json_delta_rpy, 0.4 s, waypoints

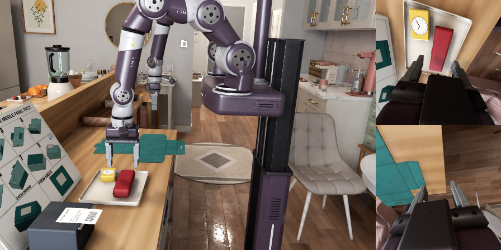R 366 -361 130, 0 0 -100, 3 -100 0, 60. L 405 272 92, 1 -1 -100, -100 -4 -1, 72. Base. Camera 216 1204 498, -1 -96 -28, -100 0 4

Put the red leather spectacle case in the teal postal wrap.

{"right": {"position": {"x": 0.1, "y": -0.5, "z": -0.1}, "rotation": {"roll": 0.1, "pitch": -0.1, "yaw": 0.0}}, "left": {"position": {"x": 0.5, "y": 4.5, "z": -1.2}, "rotation": {"roll": 0.4, "pitch": -0.1, "yaw": -0.3}}, "base": {"forward": 0.4, "left": -0.6, "turn_left": 0.0}}
